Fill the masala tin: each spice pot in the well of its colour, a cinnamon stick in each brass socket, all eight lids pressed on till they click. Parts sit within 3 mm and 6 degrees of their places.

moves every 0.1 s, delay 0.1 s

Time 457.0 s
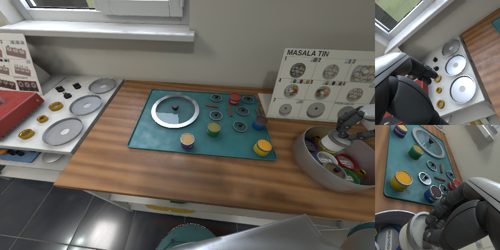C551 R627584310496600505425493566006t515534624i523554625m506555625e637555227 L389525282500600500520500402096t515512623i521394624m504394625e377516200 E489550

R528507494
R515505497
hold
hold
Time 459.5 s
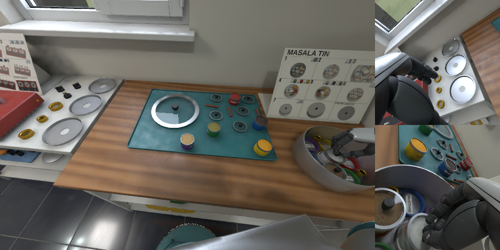C551 R637604308497600502427496568011t515531624i524557625m506557625e636558226 L389525282500600500520500402096t515512623i521394624m504394625e377516200 E489550

R486477510t500496500
R474484519t500498500e503496512
R463491526m501502500e504495517
R456497531i500501500e505492524
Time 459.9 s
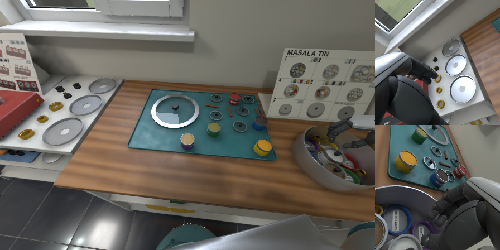C551 R629596313497600502426497568023t515527624i524565625m506565625e638556229 L389525282500600500520500402096t515512623i521394624m504394625e377516200 E489550

R454502532e504492526
R453504533501500500500
R453504532
R453505531
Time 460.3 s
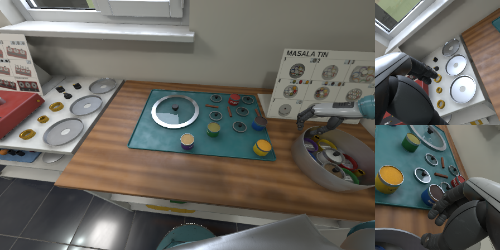C550 R610597327497600502426497568023t515527624i524566625m507565625e639552240 L389526283500600500520500402096t515512623i521394624m504394625e377517200 E489550

R452505530
R452505529501499500500
R451504529
R450504529e486482546
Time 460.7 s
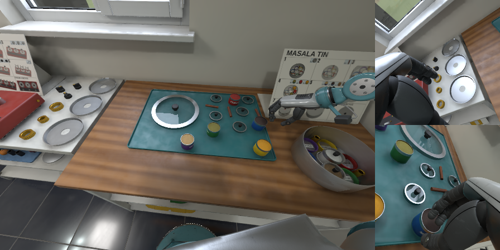C551 R590599339498600502426497567023t515527624i524566625m507565625e639543257 L389526283500600500520500402096t515512623i521394624m504394625e377517200 E489550

R450505528501500501500
R450505527
R450503526
R450505526
